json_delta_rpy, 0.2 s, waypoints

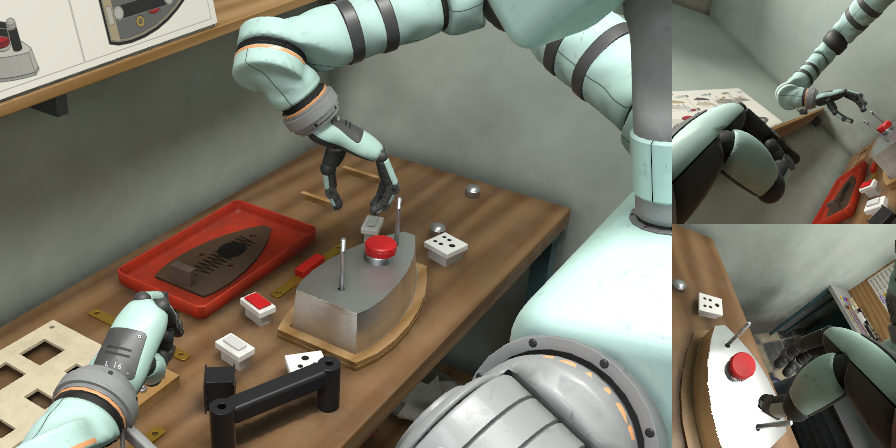R 472 -192 155, 0 0 -100, -86 -51 0, 32, tips 13 18 104, 20 62 105, 5 62 105. L 450 131 167, 33 -78 -53, -20 48 -85, 0, tips 18 -37 67, 15 -39 104, 5 -37 62. Base. Camera -43 596 650, 49 -72 -49, -82 -58 3

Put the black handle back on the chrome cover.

{"right": {"position": {"x": -13.7, "y": 52.1, "z": 11.8}, "rotation": {"roll": -0.1, "pitch": 0.0, "yaw": -12.0}, "grip": 0.45, "thumb": {"thumb_x": 0.0, "thumb_y": -3.2, "thumb_z": 0.0}, "index": {"index_x": 0.0, "index_y": 1.4, "index_z": 0.2}, "middle": {"middle_x": 0.0, "middle_y": 1.3, "middle_z": -0.1}}, "left": {"position": {"x": 0.4, "y": 0.5, "z": -0.6}, "rotation": {"roll": 0.5, "pitch": 0.1, "yaw": 0.0}, "thumb": {"thumb_x": 0.0, "thumb_y": -0.1, "thumb_z": 0.0}, "index": {"index_x": 0.0, "index_y": -0.8, "index_z": 0.6}, "middle": {"middle_x": 0.2, "middle_y": 0.5, "middle_z": -0.2}}}
